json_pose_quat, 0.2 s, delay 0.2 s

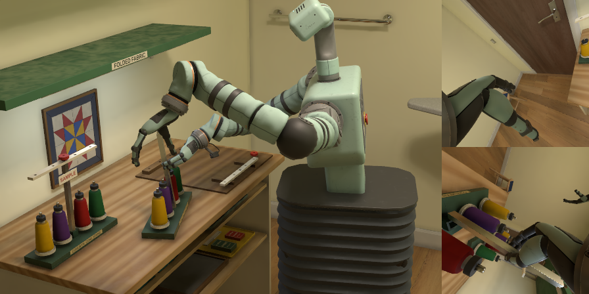R 531 56 182, 87 12 -47, -10 99 6, 10, tips 13 28 105, 18 50 105, 4 51 104. L 409 523 394, 0 0 -100, -71 -71 0, 81, tips 13 10 103, 18 -89 104, 3 -90 105. Base. Camera -64 1917 948, 21 -92 -34, -98 -21 -3
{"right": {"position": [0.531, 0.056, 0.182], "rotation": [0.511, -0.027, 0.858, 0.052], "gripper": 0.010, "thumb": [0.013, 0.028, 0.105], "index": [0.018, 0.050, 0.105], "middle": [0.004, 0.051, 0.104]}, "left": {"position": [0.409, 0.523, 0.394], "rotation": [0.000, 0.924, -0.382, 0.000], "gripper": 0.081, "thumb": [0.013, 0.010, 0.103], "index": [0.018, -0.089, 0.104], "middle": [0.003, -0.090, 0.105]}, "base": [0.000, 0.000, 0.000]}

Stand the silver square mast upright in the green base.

{"right": {"position": [0.529, 0.057, 0.178], "rotation": [0.515, -0.026, 0.855, 0.047], "gripper": 0.000, "thumb": [0.014, 0.039, 0.101], "index": [0.018, 0.043, 0.103], "middle": [0.004, 0.048, 0.103]}, "left": {"position": [0.409, 0.522, 0.394]}}
